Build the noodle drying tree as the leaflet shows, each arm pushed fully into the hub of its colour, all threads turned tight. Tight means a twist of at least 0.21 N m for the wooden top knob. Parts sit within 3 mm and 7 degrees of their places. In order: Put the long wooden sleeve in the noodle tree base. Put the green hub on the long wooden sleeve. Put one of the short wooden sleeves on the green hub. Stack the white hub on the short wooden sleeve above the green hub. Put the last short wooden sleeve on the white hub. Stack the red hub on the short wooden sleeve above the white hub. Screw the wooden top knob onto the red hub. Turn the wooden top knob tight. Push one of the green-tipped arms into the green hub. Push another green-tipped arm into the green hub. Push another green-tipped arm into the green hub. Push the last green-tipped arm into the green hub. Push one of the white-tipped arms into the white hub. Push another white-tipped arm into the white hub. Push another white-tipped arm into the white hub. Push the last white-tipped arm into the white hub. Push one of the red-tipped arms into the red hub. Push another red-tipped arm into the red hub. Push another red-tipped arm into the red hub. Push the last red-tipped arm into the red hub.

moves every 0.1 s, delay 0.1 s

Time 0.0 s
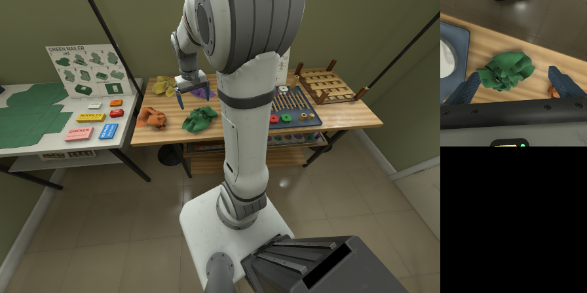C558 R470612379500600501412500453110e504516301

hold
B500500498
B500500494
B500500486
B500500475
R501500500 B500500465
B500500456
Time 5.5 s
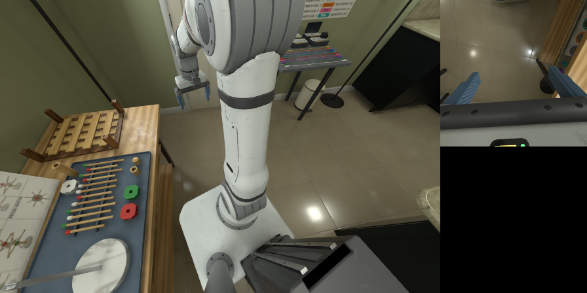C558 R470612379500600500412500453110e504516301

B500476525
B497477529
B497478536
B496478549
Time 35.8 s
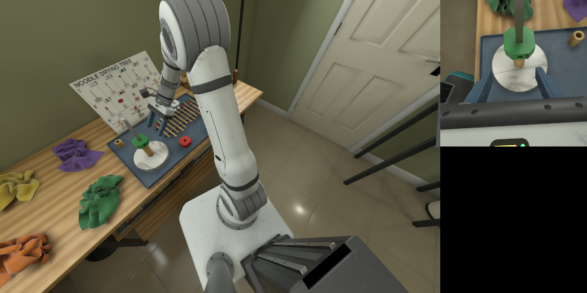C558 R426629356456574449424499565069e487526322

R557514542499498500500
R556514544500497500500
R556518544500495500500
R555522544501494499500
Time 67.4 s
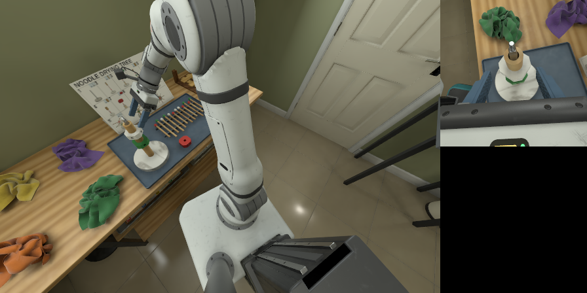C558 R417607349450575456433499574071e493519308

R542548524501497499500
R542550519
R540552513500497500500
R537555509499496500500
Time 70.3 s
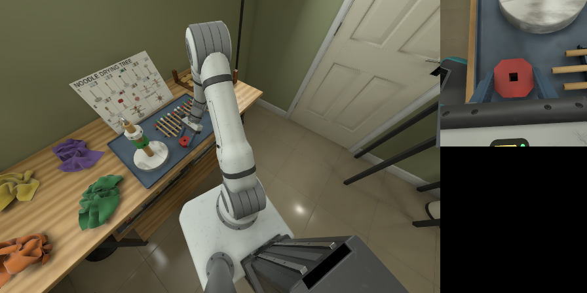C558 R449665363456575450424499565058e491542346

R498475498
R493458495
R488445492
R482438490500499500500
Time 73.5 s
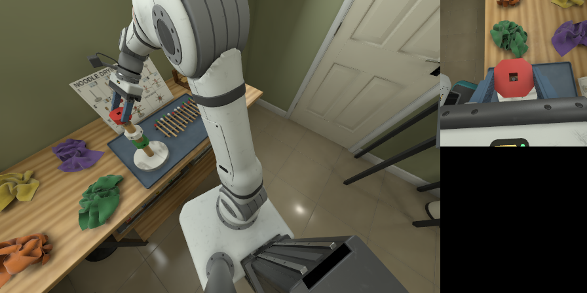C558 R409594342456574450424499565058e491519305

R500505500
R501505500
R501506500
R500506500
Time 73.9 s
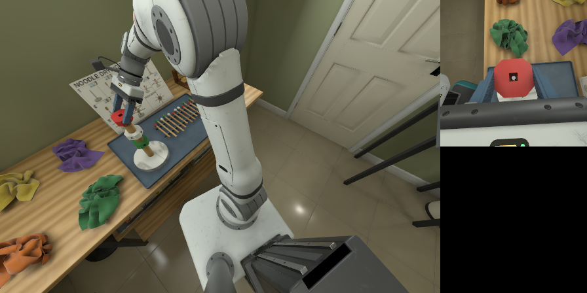C558 R409597342456574450424499565058e491519306

R500506500
R500505500
R500505500
R500505500
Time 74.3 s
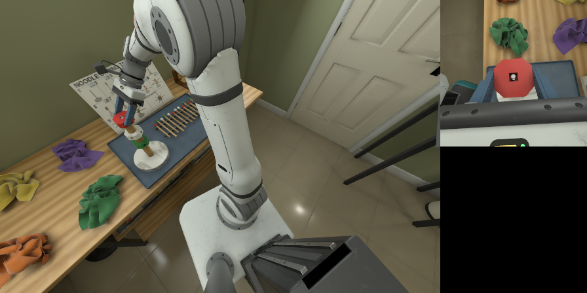C558 R409599342456574450424499565058e490519306

R500506500
R500505500
R500503500
R500501500
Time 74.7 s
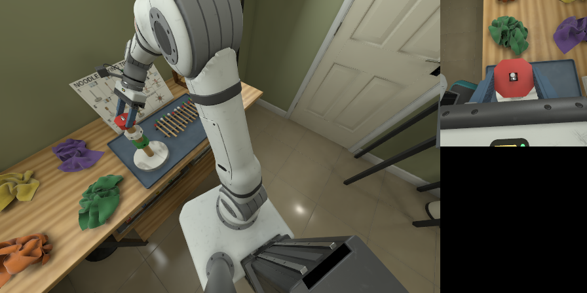C558 R409601342456574450424499565058e490520307

hold
hold
R500500500500500500511
hold
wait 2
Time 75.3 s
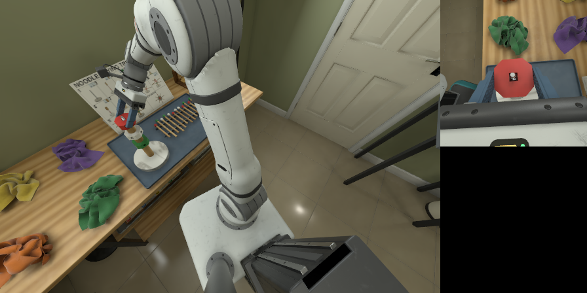C558 R409601342456574450424499565063e489520307

hold
hold
R502496502
R506487506
R510481510500499500500
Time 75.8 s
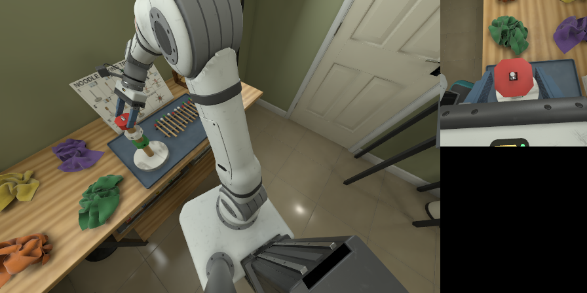C558 R409600342456574450424499565069e490520307

R514484513501496499500
R521494518503490498500
R534506528506480496500
R546514537508472495500
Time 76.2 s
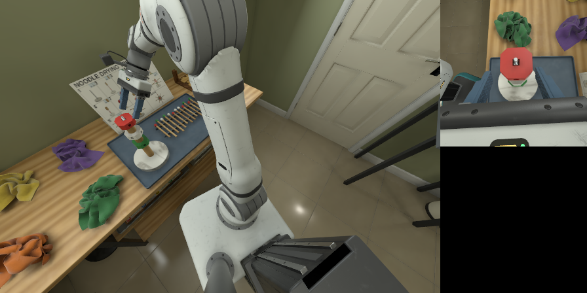C558 R416596349462577448418499557069e491520308

R553520542510467495500
R556524544512464496500
R556527545514463497500
R554532545516461499500
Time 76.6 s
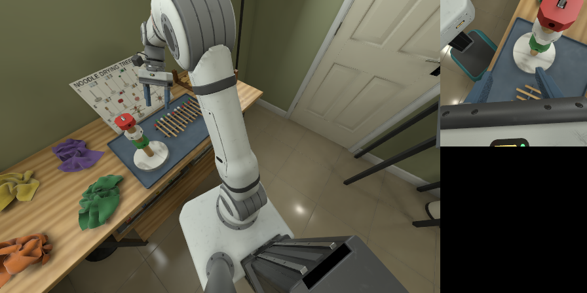C558 R438604366492586450401499514069e489524319

R551538544517460501500
R548542542517459503500
R545545540516458506500
R543546539514457507500
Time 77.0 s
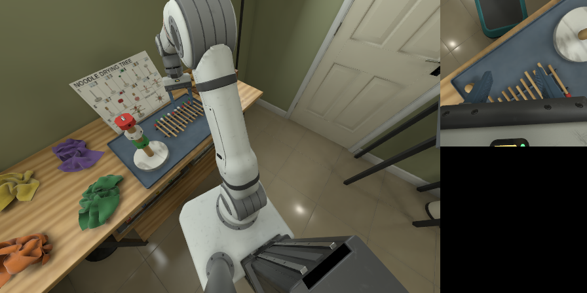C558 R458619383511595472408499460069e490526324

R543546538512458508500
R542545538510458509500
R542545537508459510500
R540542535506461509500
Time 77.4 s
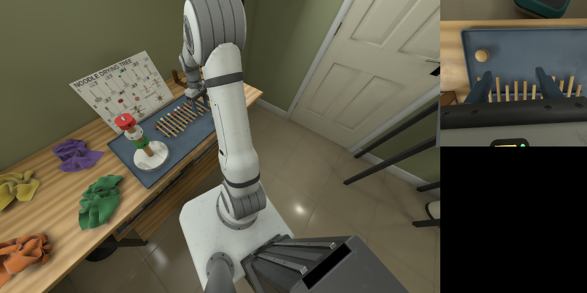C558 R476638398510599493447499415069e495528329

R534537529504466508500
R526531522503473506500
R516525513502482504500
R508519507501490502500
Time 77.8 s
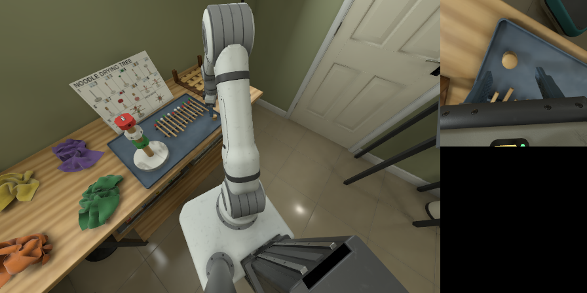C558 R488652409501600500488500401069e501533338

R502510502
hold
hold
hold
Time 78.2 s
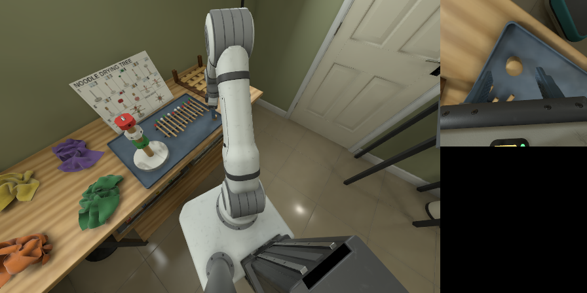C558 R489656410500600501493501400069e502536342

R500500500500500500476
hold
hold
hold
hold
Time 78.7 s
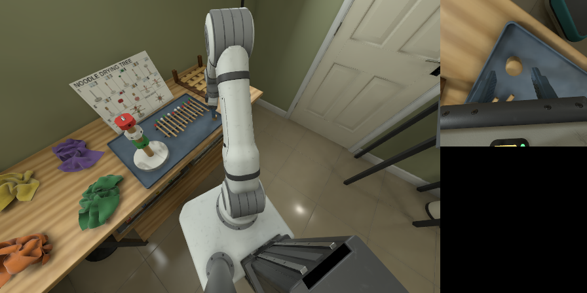C558 R489656410500600501493501400051e502536342

hold
R500500500
hold
R500504500
R500512500
R500520500
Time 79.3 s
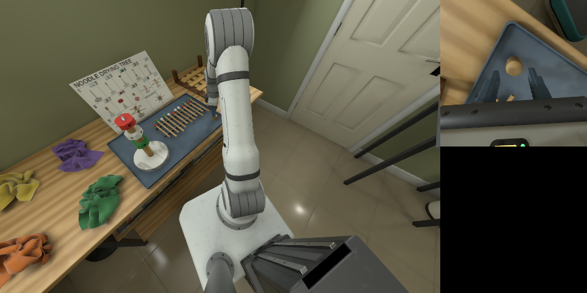C558 R489656410500600501493501400045e502536342

R500523500
R500519499
R500510499
hold
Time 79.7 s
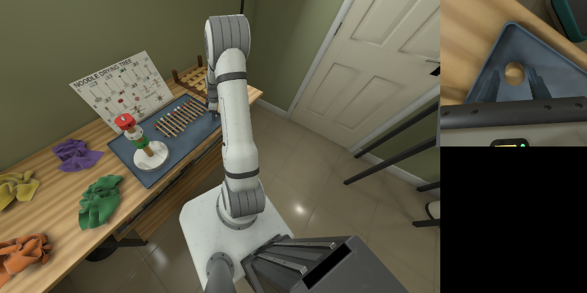C558 R489664410500600500493500400045e501540346

hold
hold
R501500500500500500460
R501500500500500500460
R500500500500500500460
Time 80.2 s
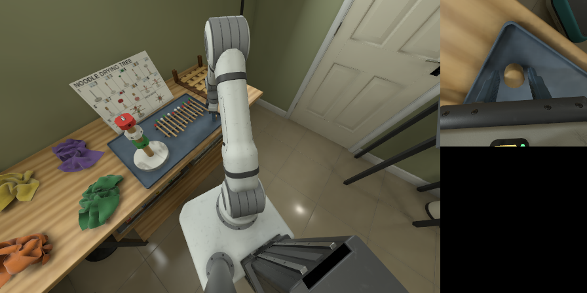C558 R490665410500600501493501400045e501540346

R500500500500500500460
R500500500500500500466
hold
R500496499500499500500
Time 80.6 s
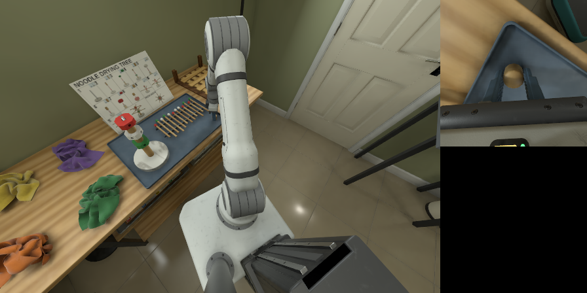C558 R489665410500600501493501400031e501540347

R498487499500498500500
R493478495500492500500
R483470486500482500500
R473465476500473500500
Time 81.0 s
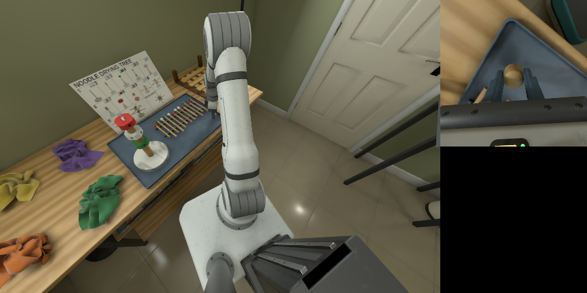C558 R488659409500600501501501400031e501538344

R465460470500467500500
R461456467500463501500
R460455467499462501500
R461453468499463501500
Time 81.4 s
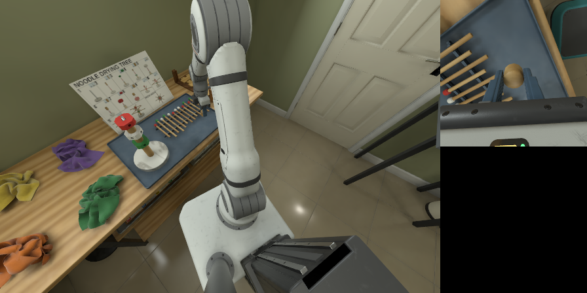C558 R473643397499600501547501412031e498528329

R462451470499464500500
R463449471499465500500
R464448472499466500500
R464448472499466501500
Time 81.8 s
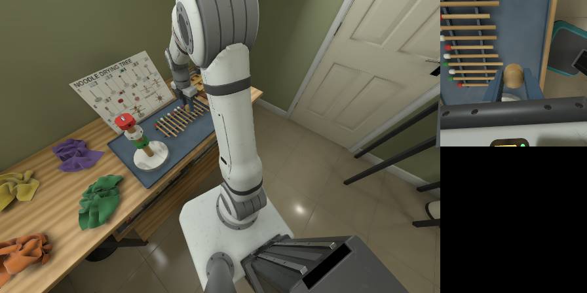C558 R458623385500600500584500446031e496521314

R463450471500466500500
R461453469500465500500
R459458465500464500500
R457464462499464500500
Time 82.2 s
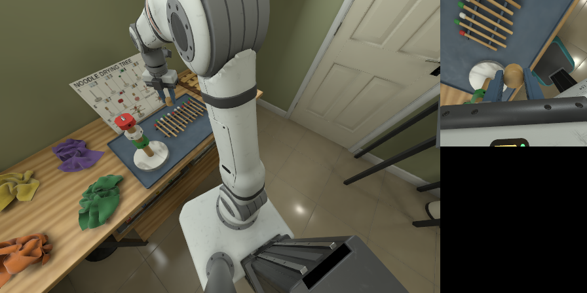C558 R442603372500600500600500492031e496517303

R455471459500463500500
R453476458500464501500
R454481458500465501500
R459486461499468500500
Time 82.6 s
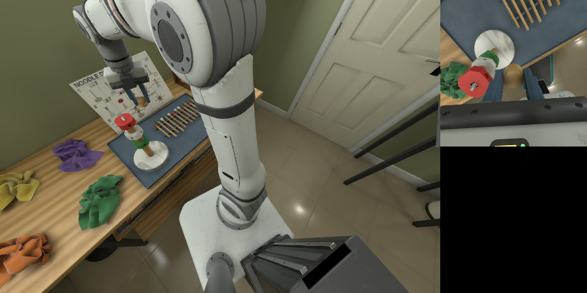C558 R424591356500600501591500543031e494516297

R466493468499474500500
R475499477500481501500
R486505487500489501500
R494508494
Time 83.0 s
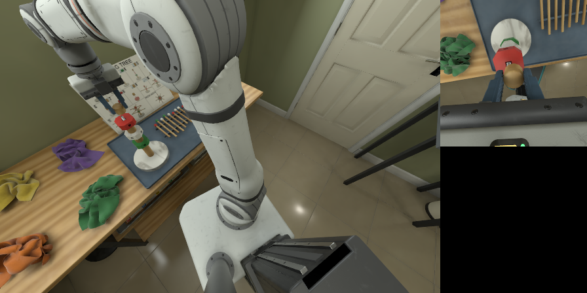C558 R411588344500600501571499571031e489517294

R498507498499499500500
hold
hold
hold
hold
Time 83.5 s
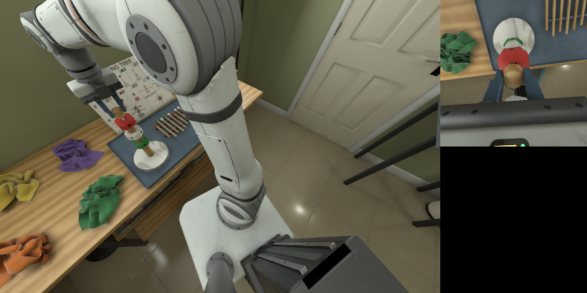C558 R410591343500600500569500572031e488517295

R500501501
R500503501
R500505501
R499505500
R500505500
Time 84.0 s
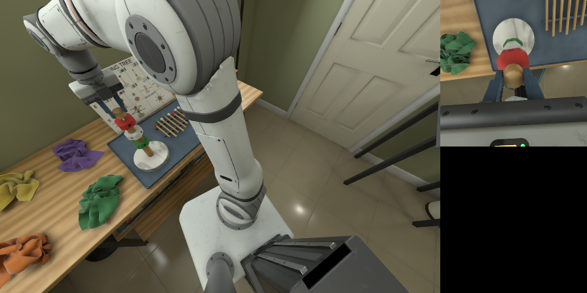C558 R410592343500600500569500572031e488517295

R500505500
R500505500
R500505500
R500505499
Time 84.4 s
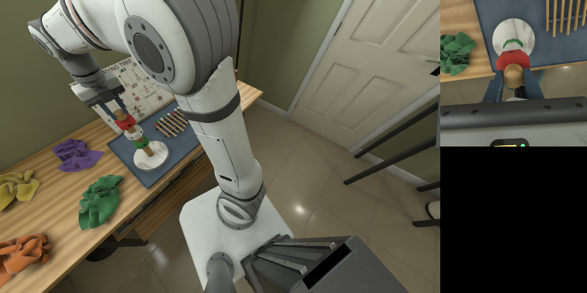C558 R410594343500600500569500572031e487517295

R500504500
R500502500
R500500500
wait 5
R500500500500521500500
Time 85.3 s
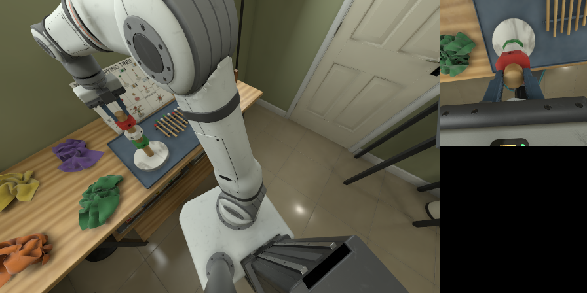C558 R410595343500600500569500572031e487518295

R500500500500543500500
R500500500500555500500
R500500500500553500500
R500500500500541500500
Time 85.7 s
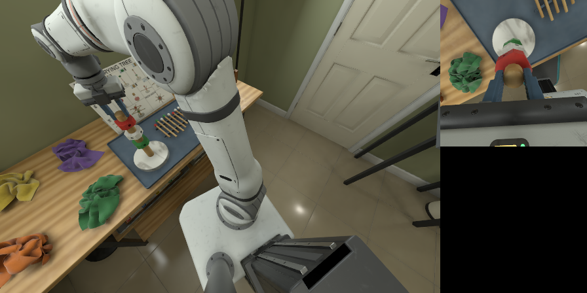C558 R410595343499600500595500532031e487518295

R500500500500527500500
R500500500500520500500
R500500500500519500500
R500500500500518500500
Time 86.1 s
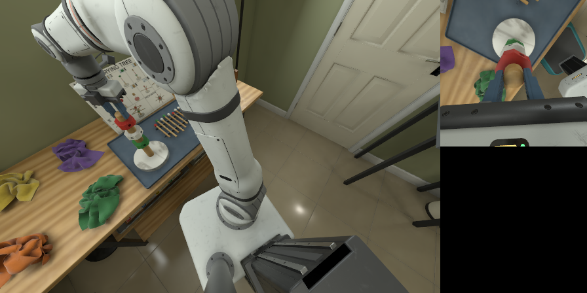C558 R410595343499600500599501486031e487517295

R500500500500520500500
R500500500500533500500
R500500500500546500500
R500500500500554500500
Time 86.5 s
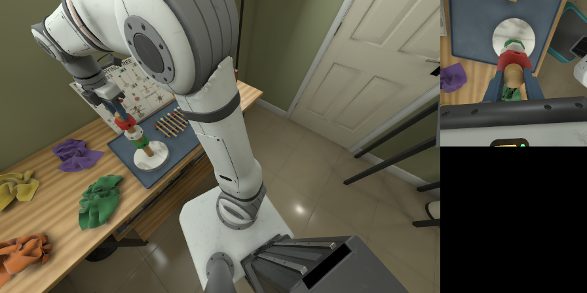C558 R410595343499600500589501455031e487517295

R500500500500555500500
R500500500500555500500
R500500500500555500500
R500500500500556500500
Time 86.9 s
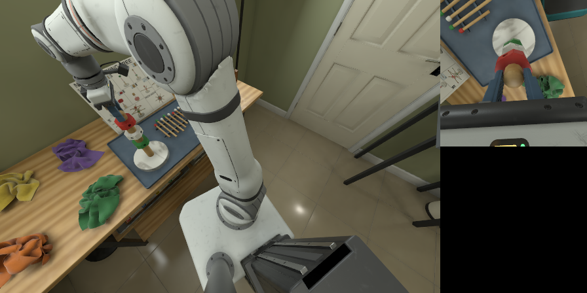C558 R410595343499600501533501406031e487517295

R500500500500553500500
R500500500500541500500
R500500500500528500500
R500500500500520500500
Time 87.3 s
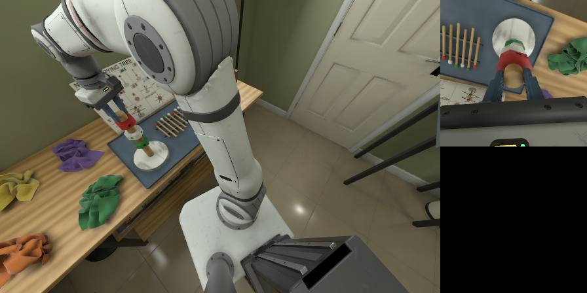C558 R410595343499600501464501407031e487517295

R500500500500519500500
R500500500500519500500
R500500500500521500500
R500500500500532500500
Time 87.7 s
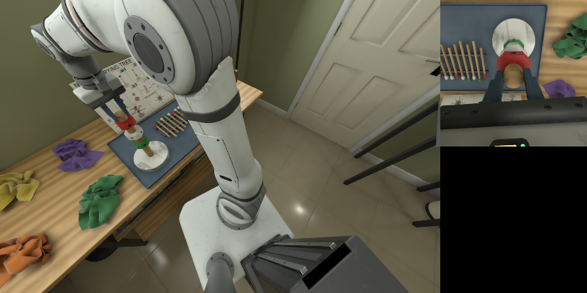C558 R410595343500600501439500421031e487517295

R500500500500546500500
R500500500500553500500
R500500500500553500500
R500500500500541500500
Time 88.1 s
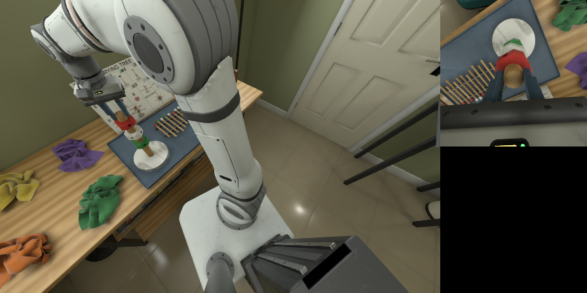C558 R410595343500600501406500466031e487517295

R500500500500528500500
R500500500500520500500
R500500500500518500500
R500500500500518500500
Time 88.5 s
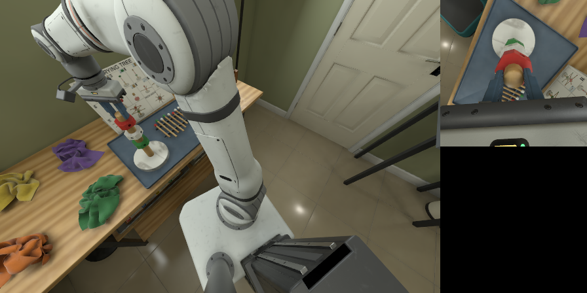C558 R410595343500600501401500512031e487517295

R500500500500521500500
R500500500500533500500
R500500500500546500500
R500500500500553500500
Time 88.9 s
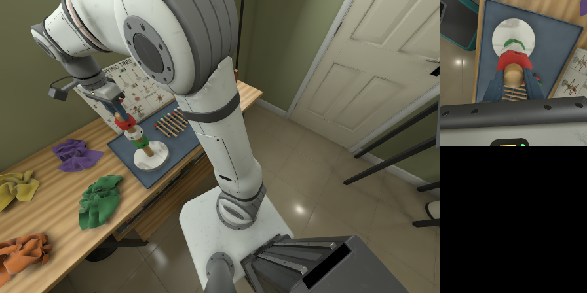C558 R410595343500600501410499544031e487517295

R500500500500553500500
R500500500500541500500
R500500500500528500500
R500500500500520500500
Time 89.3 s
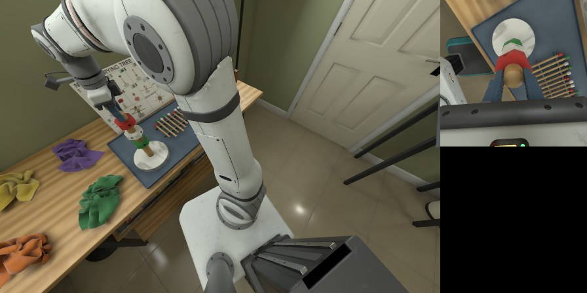C558 R410595343500600501459499591031e487518295

R500500500500518500500
R500500500500518500500
R500500500500521500500
R500500500500533500500
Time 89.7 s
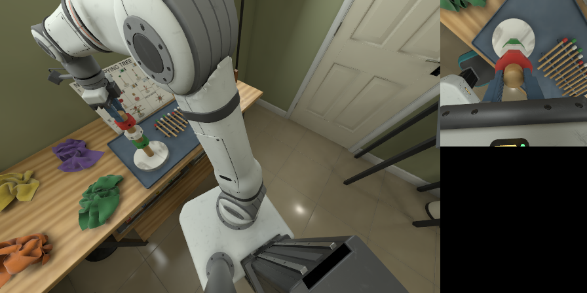C558 R410595343500600501485499599031e487518295

R500500500500542500500
R500500500500532500500
hold
hold
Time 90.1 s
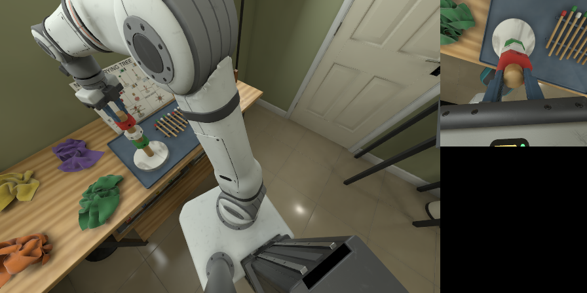C558 R410595343500600500532500595031e487518295

R500500500500500500500
R500500500500500500511
hold
hold
hold
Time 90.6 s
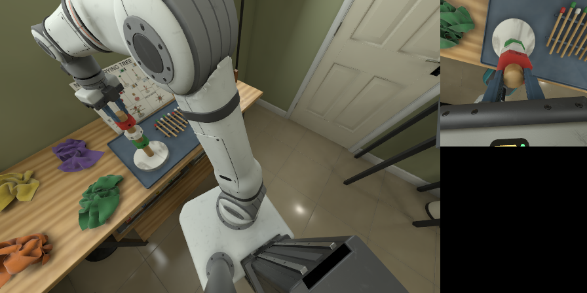C558 R410595343500600500534500594037e487518295

R500500500500496500500
R500500500500476500500
R500500500500453500500
R501500499500440500500
